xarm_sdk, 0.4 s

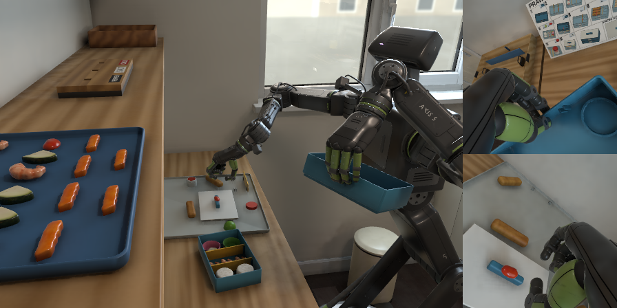R 539 -217 98, 18 -2 -98, 98 -8 18, 15, tips 17 25 107, 17 68 108, 6 43 74, -9 40 65, -22 39 59. L 378 334 373, 0 0 -100, -90 -43 0, 0, tips 16 -40 124, 23 -53 125, 4 -53 124, -12 -51 121, -28 -51 109. Base. Camera 750 1009 740, -18 -90 -40, -98 20 0
right.set_servo_cartesian([538.9, -217.1, 98.3, 169.6, 0.1, 85.4])
right.set_gripper_position(133)
right.move_thumb(16.9, 25.4, 106.6)
right.move_index(17.5, 67.8, 107.9)
right.move_middle(6.1, 43.1, 74.0)
right.move_ring(-9.5, 40.2, 65.5)
right.move_little(-21.5, 39.4, 59.3)
left.set_servo_cartesian([377.8, 334.3, 372.9, 179.8, 0.0, -64.6])
left.set_gripper_position(0)
left.move_thumb(15.7, -40.0, 124.4)
left.move_index(22.7, -52.6, 125.1)
left.move_middle(3.6, -52.6, 124.4)
left.move_ring(-12.5, -50.5, 120.5)
left.move_little(-27.7, -50.6, 108.9)
base.move(0.0, 0.0, 0.0)

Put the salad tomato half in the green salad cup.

right.set_servo_cartesian([541.9, -220.0, 95.8, 169.9, -0.1, 85.4])
right.set_gripper_position(138)
right.move_thumb(17.4, 24.7, 106.5)
right.move_middle(6.2, 43.2, 74.1)
right.move_little(-21.4, 39.5, 59.4)
left.set_servo_cartesian([381.6, 330.4, 373.4, 179.5, 0.3, -64.6])
left.move_thumb(16.7, -71.0, 109.1)
left.move_index(18.8, -32.3, 114.5)
left.move_middle(4.7, -49.1, 123.3)
left.move_ring(-11.5, -47.0, 119.2)
left.move_little(-27.6, -50.6, 108.9)
base.move(1.1, -1.5, 0.1)
